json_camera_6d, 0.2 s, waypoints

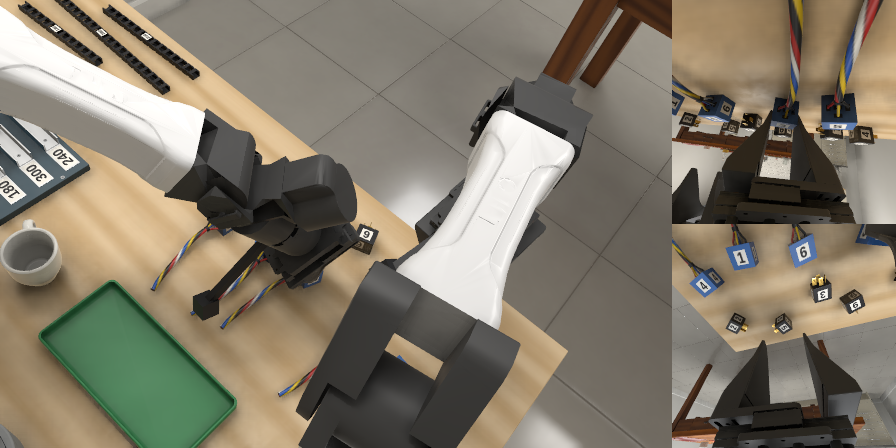R 123 58 689, 0 45 89, -68 -65 33, 48. L -40 56 767, 41 25 88, -46 -78 43, 29. Camera 699, 15 -54 -83
{"right": {"position": [0.123, 0.058, 0.689], "rotation": [-0.733, 0.608, -0.305, -0.680, -0.652, 0.335], "gripper": 0.048}, "left": {"position": [-0.040, 0.056, 0.767], "rotation": [-0.788, 0.580, 0.204, -0.460, -0.776, 0.431], "gripper": 0.029}}

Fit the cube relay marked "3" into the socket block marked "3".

{"right": {"position": [0.123, 0.058, 0.689], "rotation": [-0.730, 0.610, -0.308, -0.683, -0.650, 0.332], "gripper": 0.048}, "left": {"position": [-0.041, 0.055, 0.766], "rotation": [-0.790, 0.578, 0.207, -0.454, -0.777, 0.436], "gripper": 0.019}}
